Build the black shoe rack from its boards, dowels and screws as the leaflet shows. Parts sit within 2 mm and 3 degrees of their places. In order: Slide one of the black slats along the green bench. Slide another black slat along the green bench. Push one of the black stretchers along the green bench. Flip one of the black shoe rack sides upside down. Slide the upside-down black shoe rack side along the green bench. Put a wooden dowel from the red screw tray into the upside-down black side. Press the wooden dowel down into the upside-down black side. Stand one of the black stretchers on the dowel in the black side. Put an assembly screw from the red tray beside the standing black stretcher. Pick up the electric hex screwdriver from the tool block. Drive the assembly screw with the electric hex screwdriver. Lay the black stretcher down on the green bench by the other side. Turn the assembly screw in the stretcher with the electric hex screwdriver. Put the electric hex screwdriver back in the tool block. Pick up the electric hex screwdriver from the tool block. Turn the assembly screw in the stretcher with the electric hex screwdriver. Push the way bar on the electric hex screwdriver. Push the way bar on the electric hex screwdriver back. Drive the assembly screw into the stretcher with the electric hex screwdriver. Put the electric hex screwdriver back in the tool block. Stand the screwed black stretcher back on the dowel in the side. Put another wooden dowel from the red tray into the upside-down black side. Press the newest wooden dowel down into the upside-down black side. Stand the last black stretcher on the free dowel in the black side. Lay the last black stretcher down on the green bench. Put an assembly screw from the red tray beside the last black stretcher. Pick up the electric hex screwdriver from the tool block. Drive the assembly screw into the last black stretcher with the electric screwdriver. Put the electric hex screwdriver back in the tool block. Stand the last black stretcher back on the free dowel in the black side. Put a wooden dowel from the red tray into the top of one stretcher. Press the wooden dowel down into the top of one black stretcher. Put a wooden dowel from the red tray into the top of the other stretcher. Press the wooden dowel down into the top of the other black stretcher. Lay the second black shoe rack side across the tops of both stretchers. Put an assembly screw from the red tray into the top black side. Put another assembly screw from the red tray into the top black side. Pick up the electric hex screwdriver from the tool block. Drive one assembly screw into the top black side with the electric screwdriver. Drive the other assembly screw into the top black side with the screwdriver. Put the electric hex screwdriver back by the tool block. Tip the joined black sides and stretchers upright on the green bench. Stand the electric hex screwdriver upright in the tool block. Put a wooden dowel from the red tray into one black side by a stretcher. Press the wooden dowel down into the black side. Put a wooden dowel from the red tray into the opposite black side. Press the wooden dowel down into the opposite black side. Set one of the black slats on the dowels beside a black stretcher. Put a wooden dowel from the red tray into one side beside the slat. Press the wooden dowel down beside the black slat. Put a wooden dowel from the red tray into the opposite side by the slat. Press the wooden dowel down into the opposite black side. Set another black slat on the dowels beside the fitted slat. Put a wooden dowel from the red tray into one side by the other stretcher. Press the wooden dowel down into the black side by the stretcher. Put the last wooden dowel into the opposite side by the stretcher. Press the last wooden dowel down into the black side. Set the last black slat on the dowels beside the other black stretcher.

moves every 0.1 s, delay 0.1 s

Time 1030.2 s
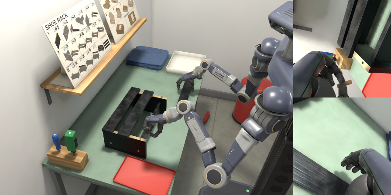C537 R571758604500600500405500531080t515499624i521594626m504594626r488595621l473596607e651728548 L504722461460582459579509440000t518464606i519446608m507456567r490458559l479459554e572715401

L492501510486504510500
L492501510485505510500
L492503509485505510500
L492506509486504510500
